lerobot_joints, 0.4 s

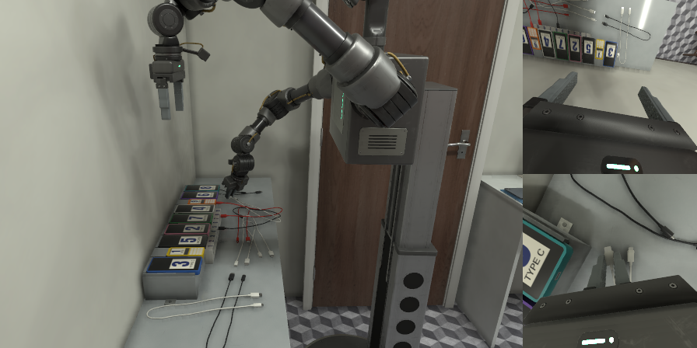R joints 62 45 -107 84 -44 -45 -13, 533 -445 837, 36 -35 -87, -69 -72 0, 15. L joints 133 12 -126 80 -74 45 151, 572 182 1339, 0 0 -100, 0 100 0, 110. Torso joints 897. Base. Camera 299 1087 1502, 5 -94 -34, -100 -6 0
{"right_j1.pos": 62.5, "right_j2.pos": 45.2, "right_j3.pos": -107.0, "right_j4.pos": 83.9, "right_j5.pos": -44.3, "right_j6.pos": -44.7, "right_j7.pos": -13.2, "right_grip.pos": 14, "left_j1.pos": 133.3, "left_j2.pos": 12.4, "left_j3.pos": -126.2, "left_j4.pos": 80.5, "left_j5.pos": -73.9, "left_j6.pos": 45.5, "left_j7.pos": 150.8, "left_grip.pos": 100, "t1.pos": 896.6, "forward.pos": 0.0, "left.pos": 0.0, "turn_left.pos": 0.0}

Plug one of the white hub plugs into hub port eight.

{"right_j1.pos": 71.6, "right_j2.pos": 52.5, "right_j3.pos": -105.9, "right_j4.pos": 101.6, "right_j5.pos": -54.1, "right_j6.pos": -45.4, "right_j7.pos": -15.1, "right_grip.pos": 0, "left_j1.pos": 133.1, "left_j2.pos": 12.4, "left_j3.pos": -126.3, "left_j4.pos": 80.4, "left_j5.pos": -73.8, "left_j6.pos": 45.4, "left_j7.pos": 150.7, "left_grip.pos": 100, "t1.pos": 897.3, "forward.pos": 0.0, "left.pos": 0.0, "turn_left.pos": 0.0}
